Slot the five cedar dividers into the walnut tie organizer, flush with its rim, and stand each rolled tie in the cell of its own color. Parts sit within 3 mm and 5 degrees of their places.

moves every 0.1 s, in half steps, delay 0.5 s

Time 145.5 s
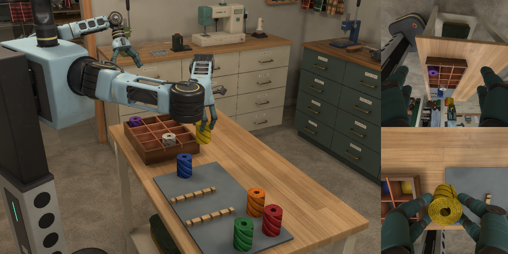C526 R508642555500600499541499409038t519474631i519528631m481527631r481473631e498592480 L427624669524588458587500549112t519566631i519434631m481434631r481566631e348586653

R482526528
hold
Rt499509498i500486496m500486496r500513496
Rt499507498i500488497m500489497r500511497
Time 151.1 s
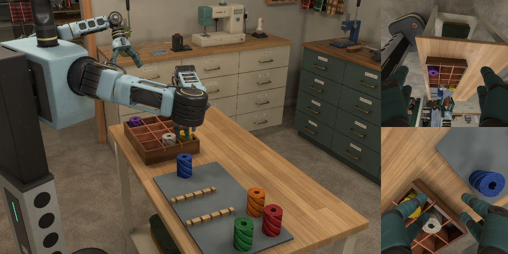C526 R496654555500600500459500409053t519465631i519535631m481534631r481466631e497595477 L427624669524588458587500549112t519566631i519434631m481434631r481566631e348586653

R492500439498560501500
R491504440500546500500
R491506444500528500500
R493506459500514500500
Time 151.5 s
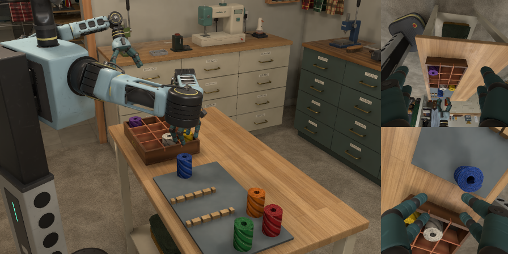C526 R495654545500600500429500430053t519465631i519535631m481534631r481466631e492591468 L427624669524588458587500549112t519566631i519434631m481434631r481566631e348586653

hold
hold
R499500498
hold
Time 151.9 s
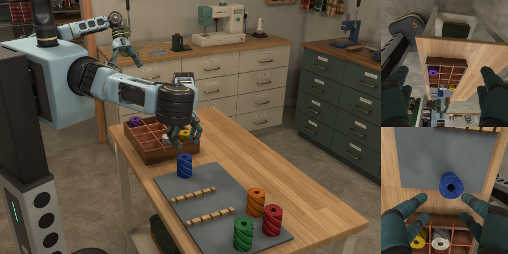C526 R494654535500600500410500456053t519465631i519535631m481534631r481466631e486586459 L427624669524588458587500549112t519566631i519434631m481434631r481566631e348586653

hold
hold
R501516497t500498500i500502500m500502500r500498500
R502532496
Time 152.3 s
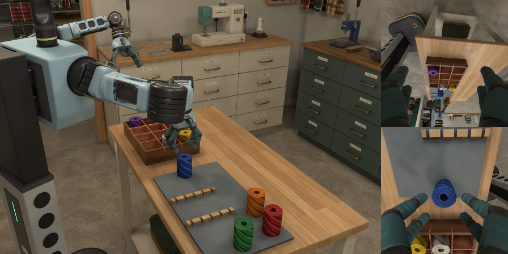C526 R494655531500600500408500460053t519465631i519535631m481534631r481466631e485584457 L427624669524588458587500549112t519566631i519434631m481434631r481566631e348586653

R502548496
R502552496
R501548497
R499538498500498500500
R496524498
